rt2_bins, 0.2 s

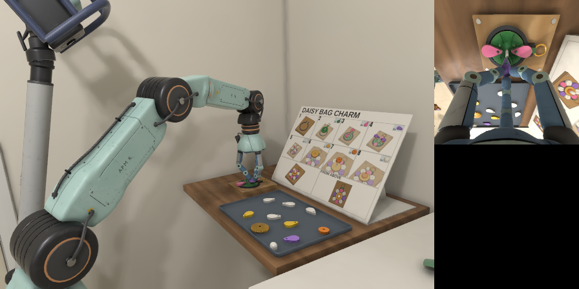R 570 207 58, 0 -1 -100, 84 -55 1, 11, tips 0 -13 146, 13 7 146, -11 6 146. Base. Camera 27 -596 390, 45 87 -22, 88 -47 -7

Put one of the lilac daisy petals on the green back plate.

0 129 128 122 128 128 127 255 128 128 128 128 128 128 128 128 128 128 128 128
